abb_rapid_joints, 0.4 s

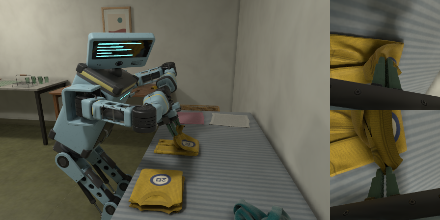R joints 118 28 -89 125 65 -94 5, 461 -76 905, 42 -1 -91, 91 0 42, 7. L joints 138 26 -109 125 -108 76 12, 463 77 904, 42 0 -91, 91 0 42, 4. Torso joints 366. Base. Camera 599 -1235 1388, -15 95 -29, 99 16 -1
T_ROB_R: MoveAbsJ [118.4,28.3,-88.8,124.7,64.5,-94.0,5.0], vmax, fine, tool0;
T_ROB_R: g_MoveTo 6.7;
T_ROB_L: MoveAbsJ [137.9,25.9,-109.0,124.5,-108.0,75.7,11.9], vmax, fine, tool0;
T_ROB_L: g_MoveTo 3.5;
Set_torso [366.0];
Set_base [0.0,0.0,0.0];

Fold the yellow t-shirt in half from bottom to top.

T_ROB_R: MoveAbsJ [113.7,27.3,-95.8,133.6,50.7,-96.8,15.5], vmax, fine, tool0;
T_ROB_R: g_MoveTo 7.8;
T_ROB_L: MoveAbsJ [133.9,22.6,-114.7,133.3,-123.3,79.5,27.3], vmax, fine, tool0;
T_ROB_L: g_MoveTo 0.7;
